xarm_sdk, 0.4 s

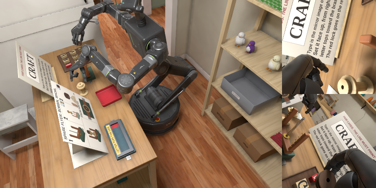R 455 -295 983, 36 3 -93, 77 56 31, 36, tips 14 21 124, 24 72 125, 5 71 125, -10 43 56, -22 42 51. L 582 58 950, 25 33 -91, -79 61 0, 54, tips 15 0 125, 15 -94 125, 6 -44 75, -10 -40 66, -21 -39 60. Base. Camera 630 1116 1852, -27 -60 -75, -87 49 -8
right.set_servo_cartesian([455.2, -295.1, 983.1, 161.4, 10.3, 122.5])
right.set_gripper_position(318)
right.move_thumb(13.9, 20.7, 124.2)
right.move_index(23.5, 72.3, 125.3)
right.move_middle(5.4, 71.0, 125.4)
right.move_ring(-10.4, 42.5, 56.3)
right.move_little(-21.8, 41.9, 51.3)
left.set_servo_cartesian([582.3, 58.1, 949.8, 180.0, 24.8, -127.4])
left.set_gripper_position(481)
left.move_thumb(15.0, 0.3, 124.7)
left.move_index(14.7, -94.3, 125.5)
left.move_middle(6.3, -43.7, 74.6)
left.move_ring(-10.0, -39.7, 66.1)
left.move_little(-21.2, -38.8, 59.7)
base.move(0.0, 0.0, 0.0)

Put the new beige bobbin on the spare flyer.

right.set_servo_cartesian([455.5, -295.5, 982.7, 161.4, 10.2, 122.6])
right.set_gripper_position(181)
right.move_thumb(15.2, 37.9, 120.3)
right.move_index(22.4, 61.8, 123.2)
right.move_middle(6.2, 63.1, 123.0)
right.move_ring(-10.6, 42.6, 56.0)
right.move_little(-21.1, 41.0, 51.9)
left.set_servo_cartesian([580.9, 60.0, 910.8, 179.9, 24.8, -127.5])
left.set_gripper_position(354)
left.move_thumb(15.5, -7.3, 124.8)
left.move_index(15.4, -85.8, 125.5)
left.move_middle(6.3, -43.7, 73.6)
left.move_ring(-10.0, -40.7, 65.6)
left.move_little(-20.7, -38.9, 59.2)
base.move(0.1, 0.0, 0.0)
